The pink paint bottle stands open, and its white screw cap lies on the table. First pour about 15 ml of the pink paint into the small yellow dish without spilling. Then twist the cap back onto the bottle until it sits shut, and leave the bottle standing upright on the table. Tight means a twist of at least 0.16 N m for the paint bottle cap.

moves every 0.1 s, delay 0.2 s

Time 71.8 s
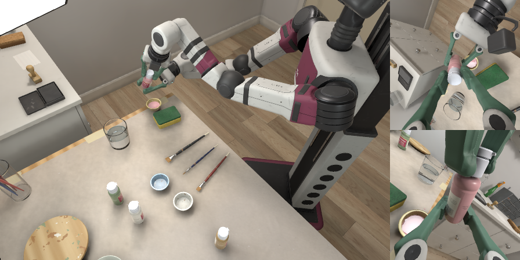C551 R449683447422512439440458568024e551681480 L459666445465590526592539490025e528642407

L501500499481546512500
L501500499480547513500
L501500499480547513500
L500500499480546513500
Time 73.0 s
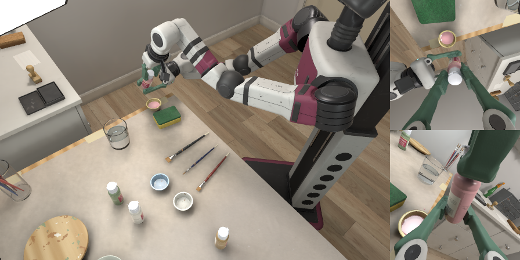C551 R449683446422512439441457568024e551681480 L459666445466590527419486443025e528642407

L500500500482547514500
L500500499482547514500
L500500499481546514500
L500500499481546514500
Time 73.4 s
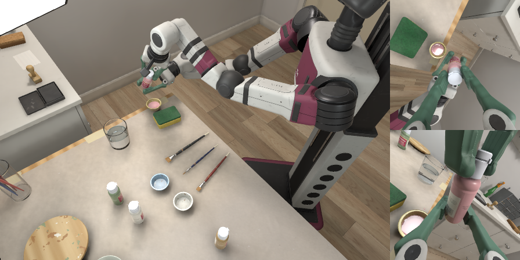C551 R449683446421512439441457568024e551681480 L459666445466590527409461516025e528642406

L500500500482544513500
L500500499487533509500
L500500499491521506500
L501500499493515504500
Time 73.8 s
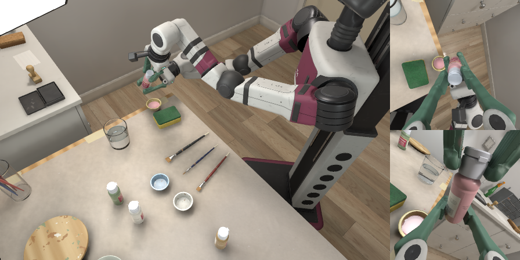C551 R449683447421513439440458569024e551681480 L459666445466590527454459578025e528642407

L501500499493514504500
L500500499493514504500
L500500499493514504500
L500500499493514504500
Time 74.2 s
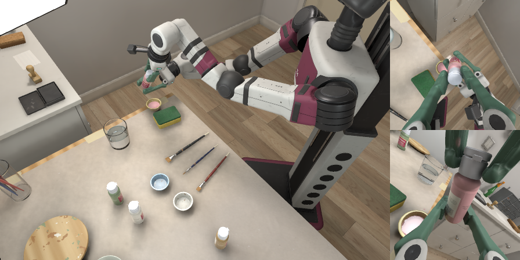C551 R449683447421512440441458569024e551681480 L459666445466590527481465592025e528643407

L500500499493514504500
L501500499494511503500
L501500499496508502500
L501500499497506502500
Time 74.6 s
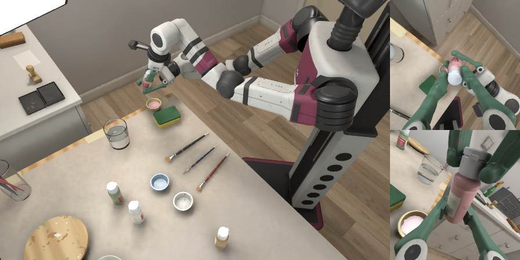C551 R449683447421512440442458569024e552681480 L459666445466590527502472596025e528642407

L500500499497506502500
L500500500497506501500
L501500500497506501500
L501500500497506502500
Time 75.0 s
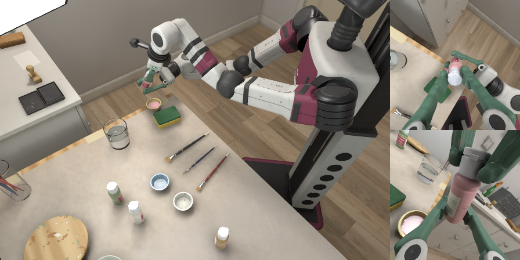C551 R449683447420512441442457569024e552681480 L459666445466590526511476597026e528642407

L501500500498506502500
L500500499498506502500
L500500499497506501500
L500500499497506501500
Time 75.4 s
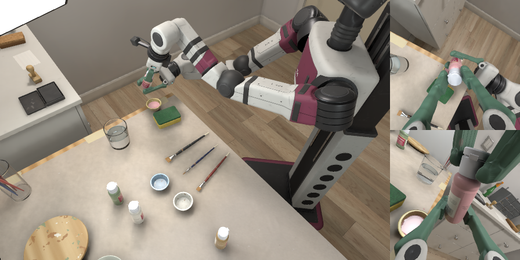C551 R449683447421512440442457569024e552681480 L459666445466590526518479596026e528642407

L501500500498506502500
hold
L501500500499502500500
hold
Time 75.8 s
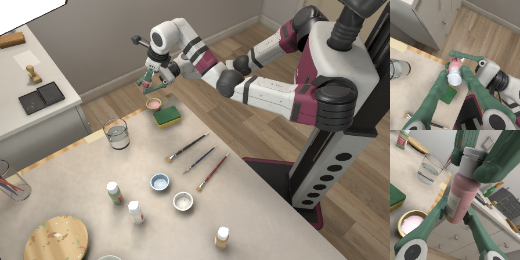C551 R449683447421512440442457569024e552681480 L459666445466590526526482595025e528642407

L500500499
hold
hold
hold
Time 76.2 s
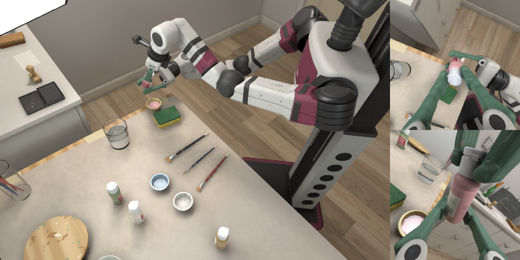C551 R449683447421512440441457569024e552681480 L459666445466590526527483595025e528642407

R500500500500499499536
hold
hold
hold
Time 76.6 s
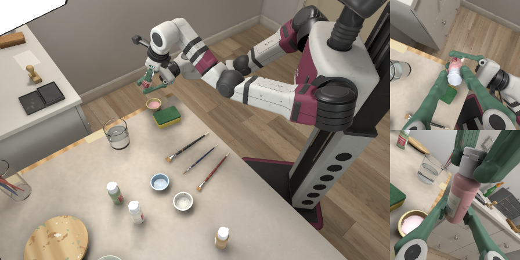C551 R449683447421512440441457569024e552681480 L459666445466590526527483595025e528642407

hold
hold
hold
hold
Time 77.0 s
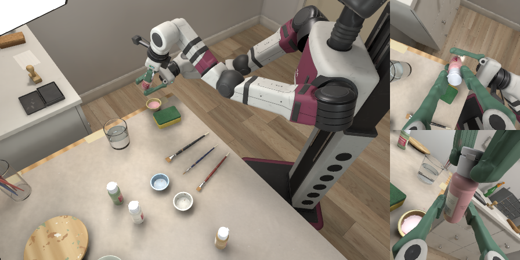C551 R449683447421513440441457568044e551681480 L459666445466591526527483595025e528642407

hold
hold
R502499501500500500460
R505499503500500500460
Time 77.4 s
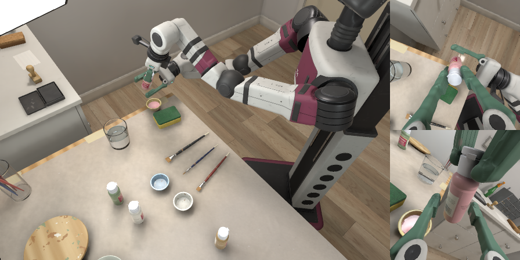C551 R449683447421513439441458568060e551681480 L459666445466591526527483595025e528642407

R509500507
R513499511500500500510
R516498514500500498503 L500500498499500500500
R517497514499500495500 L500501493498500499500
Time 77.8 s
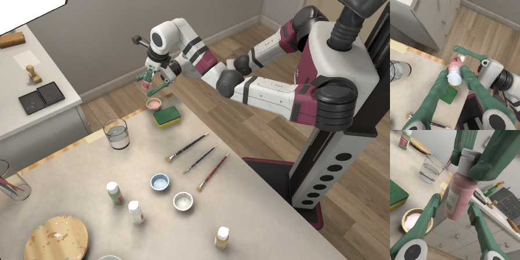C551 R451683448421513440441458568057e553682482 L459666445466591526527483595025e528642407

R514495512499500491500 L499503484497500497500
R510494509499500487500 L499506474495500494500
R507494506498501484500 L499509464493500492500
R506493506498502483500 L498510457492499491500
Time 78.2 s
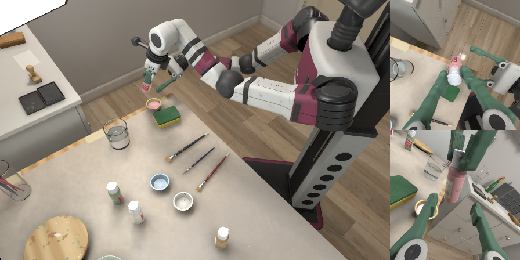C551 R458682454422519440438463569069e558685489 L459667441468592523527485595025e527641405

R506493506499502482500 L499512453492499490500
R506493505499501481500 L502513454492500490500
R506493505498501483500 L505516458492500490500
R505494505499501485500 L508519464492500489500
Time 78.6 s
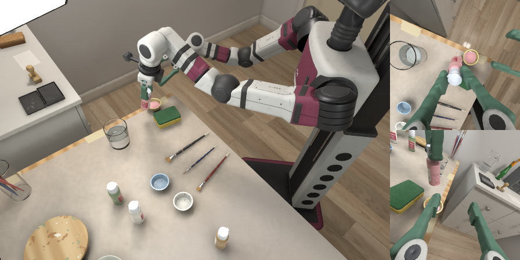C551 R461679457428536441433481572060e556680495 L458672423481597512525493597025e523640398

R504495504499501488500 L510520473494500491500
R503497502499501492500 L509519483496500493500
R502498501500500496500 L506516491498500495500
L502511497
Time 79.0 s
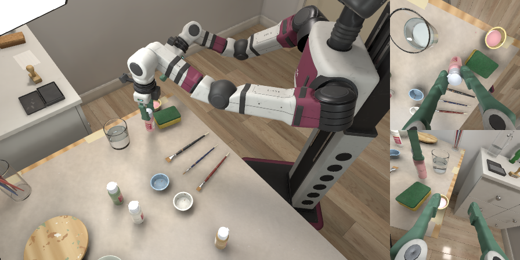C551 R463676459437551442432499573060e551674499 L461680407496600502524499597025e521641393

L501508499
L500505500
L500502500
hold
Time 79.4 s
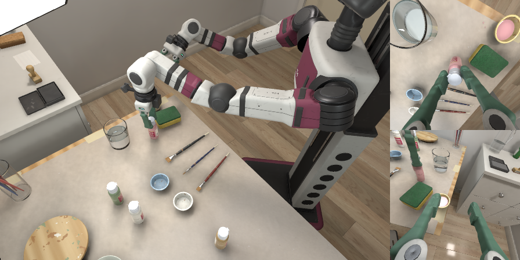C551 R463676459438553442432501573060e550673499 L462686405500600500524500597025e521642392

hold
L500502500
L500502500500500500525
hold
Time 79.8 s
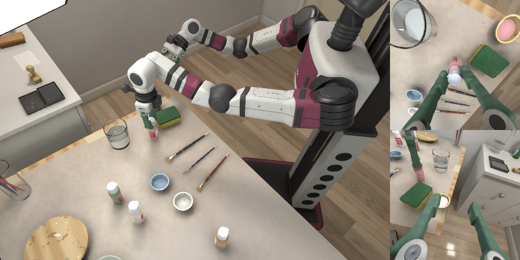C551 R463676459438553442432501573060e550673499 L462686405500600500524500597025e521643392

hold
hold
hold
hold
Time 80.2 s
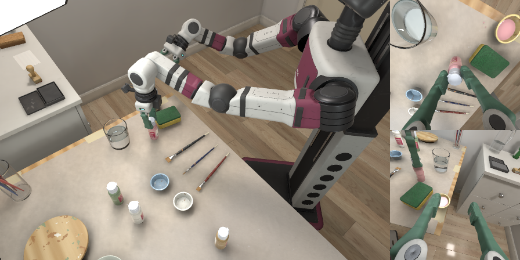C551 R463676459438553442432501573060e550673499 L462686405500600500524500597026e521643392

hold
hold
L500500500500500501467
L499498501500500502500
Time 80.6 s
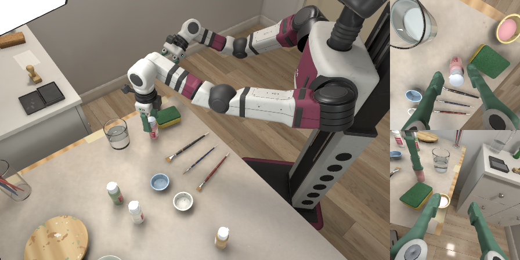C551 R463676459438553442432501573060e550673499 L462686405500600500524500597050e521643392

L499496501501499504500
L498492501503498507500
L497490501504497511509
L497487500504497513500
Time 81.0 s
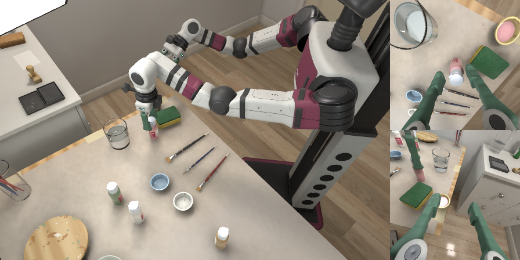C551 R463676459438553442432501573060e550673499 L462686405497600501524500597041e522646392

L497486501505496515500
L496486501507495516500
L496487501508495515500
L496487501507495515500
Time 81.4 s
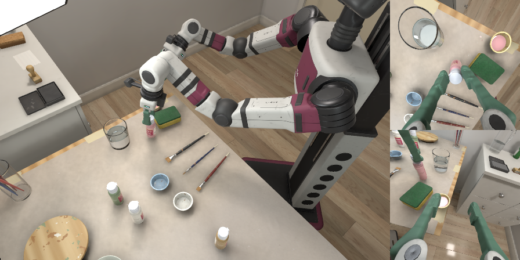C551 R463676459438553442432501573060e550673499 L461680405477597507519498598030e525657390

L496487501507494515500
L497487501508494515500
L497487502508494515500
L497489501507495513500
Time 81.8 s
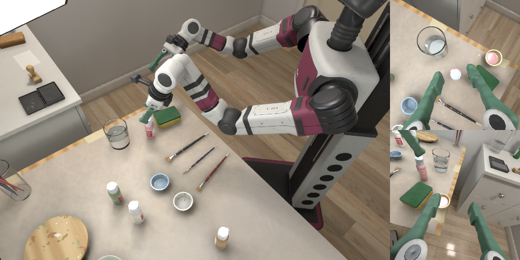C551 R463676459438553442432501573060e550673499 L459674406454587515512490599050e530665389

L498491500505496511500
L498493500504497508500
L499496500502498505500
L500498500501499502500
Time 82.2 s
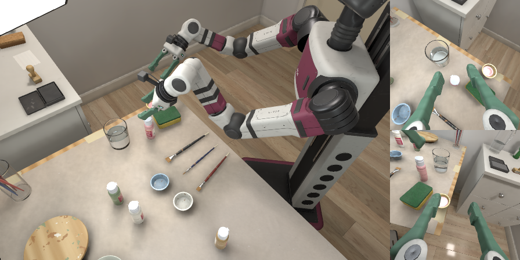C551 R463676459438553442432501573060e550673499 L458669406436574519508481598050e535672390

hold
hold
hold
hold
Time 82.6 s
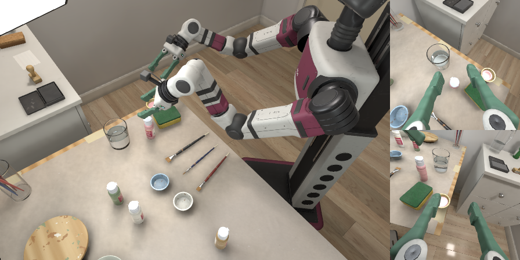C551 R463676459438553442432501573060e550673499 L457668406432571520507479598050e536673391

L500500500
hold
hold
hold
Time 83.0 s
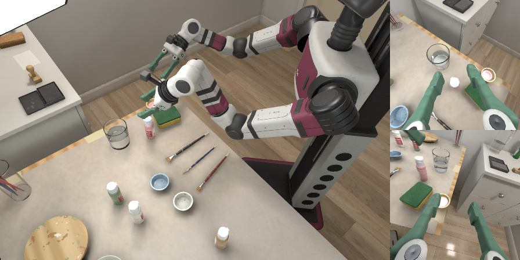C551 R463676459438553442432501573060e550673499 L457668406432571520507479598050e536673391

hold
hold
hold
hold
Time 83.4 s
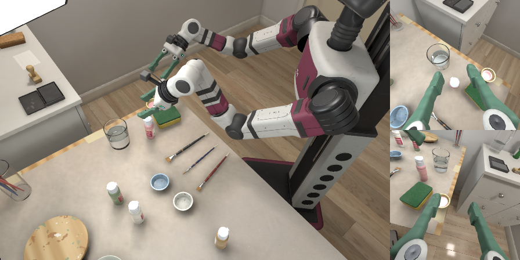C551 R463676459438553442432501573060e550673499 L457668406432571520507479598050e536673391

hold
hold
hold
hold
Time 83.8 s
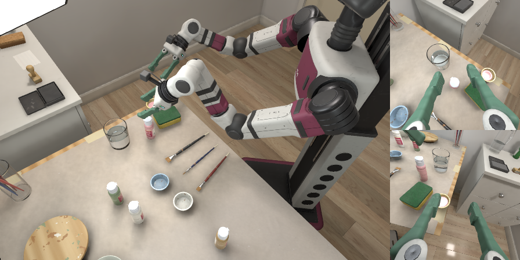C551 R463676459438553442432501573060e550673499 L457668406432571520507479598050e536673391

done
